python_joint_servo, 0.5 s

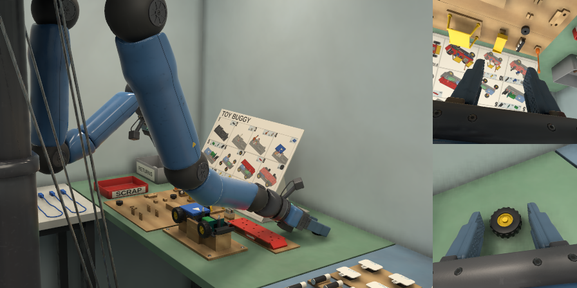R joints -19 19 51 -70 -33 -96, 687 -123 17, 86 -24 -46, -27 -96 0, 62. L joints 12 -11 134 2 -93 -3, 440 282 175, 50 7 -87, -14 99 0, 56. Torso joints 712. Base. Camera -414 -1189 595, 56 80 -23, 82 -57 2
right.servo_j([-0.338, 0.334, 0.895, -1.223, -0.575, -1.674])
right.gripper.move(0.062)
left.servo_j([0.202, -0.190, 2.332, 0.034, -1.618, -0.049])
left.gripper.move(0.056)
torso.move(0.712)
base.move(0.000, 0.000, 0.000)

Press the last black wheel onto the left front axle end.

right.servo_j([-0.338, 0.335, 0.893, -1.227, -0.575, -1.670])
right.gripper.move(0.033)
